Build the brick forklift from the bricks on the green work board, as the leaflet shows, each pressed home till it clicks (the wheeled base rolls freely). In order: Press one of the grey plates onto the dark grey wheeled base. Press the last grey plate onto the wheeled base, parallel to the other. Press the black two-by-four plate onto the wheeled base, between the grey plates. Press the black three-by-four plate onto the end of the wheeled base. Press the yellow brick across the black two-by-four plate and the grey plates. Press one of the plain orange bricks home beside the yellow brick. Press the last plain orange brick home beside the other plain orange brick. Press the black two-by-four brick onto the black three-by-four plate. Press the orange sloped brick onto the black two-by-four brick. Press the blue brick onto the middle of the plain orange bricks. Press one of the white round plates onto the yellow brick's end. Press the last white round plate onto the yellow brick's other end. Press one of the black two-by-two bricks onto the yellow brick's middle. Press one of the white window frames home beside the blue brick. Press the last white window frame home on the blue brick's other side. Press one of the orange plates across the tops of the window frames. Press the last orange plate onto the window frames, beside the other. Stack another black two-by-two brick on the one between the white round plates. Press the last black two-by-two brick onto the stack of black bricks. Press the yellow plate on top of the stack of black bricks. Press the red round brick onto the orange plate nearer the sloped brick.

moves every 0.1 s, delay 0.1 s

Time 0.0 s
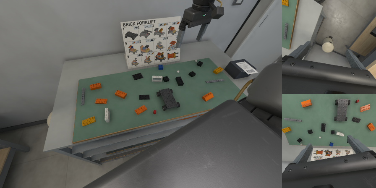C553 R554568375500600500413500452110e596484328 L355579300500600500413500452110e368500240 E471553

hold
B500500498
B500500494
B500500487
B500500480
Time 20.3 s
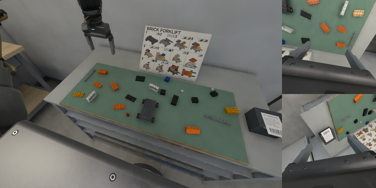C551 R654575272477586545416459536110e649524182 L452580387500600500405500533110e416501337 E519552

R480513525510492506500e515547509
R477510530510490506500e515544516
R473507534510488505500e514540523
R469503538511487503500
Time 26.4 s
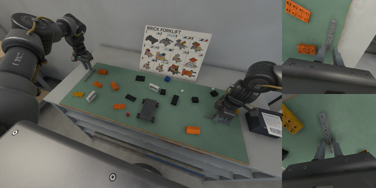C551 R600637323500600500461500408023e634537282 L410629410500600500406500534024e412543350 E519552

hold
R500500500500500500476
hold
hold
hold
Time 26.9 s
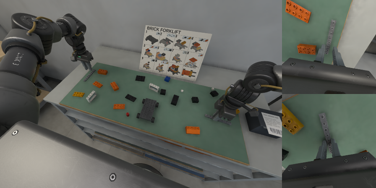C551 R600637323500600500461500408009e634537282 L410629410500600500406500534024e412543350 E519552

hold
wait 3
R496493501500497500500
R491487502501494500500
R481484504501488500500
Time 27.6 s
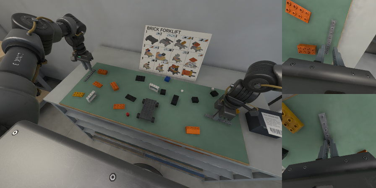C551 R598634323500600500466500406008e633536282 L410629410500600500406500534024e412543350 E519552

R472487505500483500500
R466490506499480500500
R464492507500479500500
R464493507500479500500
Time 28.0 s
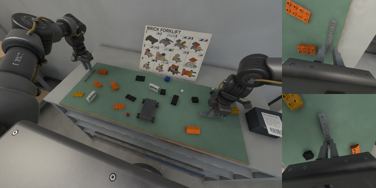C551 R585630325500600500492500400008e626533288 L410629410500600500406500533024e412543349 E519552

R464494507500479500500e474491519
R465495507500480500500
R465495508500480500500
R464495507500479500500
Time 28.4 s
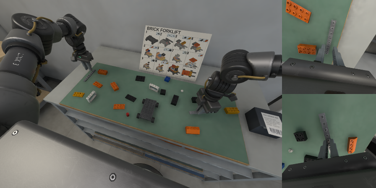C551 R573629328500600500515500401008e616530296 L410629410500600500406500534024e412543350 E519552

R464495507500479501500
R464496507500479501500
R465496507500480500500
R465496507501479500500
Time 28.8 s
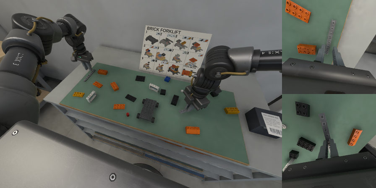C551 R559627331500600500542500409008e605529301 L410629410500600500406500534024e412543350 E519552

R464496507501479500500e467493512
R464496507500479500500
R464496507500480500500
R464496507500480500500
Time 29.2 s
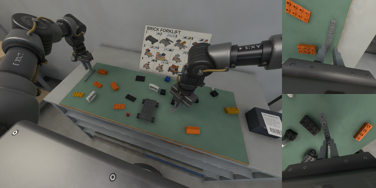C551 R546626333500600500566500424008e592527306 L410629410500600500406500534024e412543350 E519552

R465497507501480500500
R464497507500479500500
R464497507500479500500
R464498507500479500500
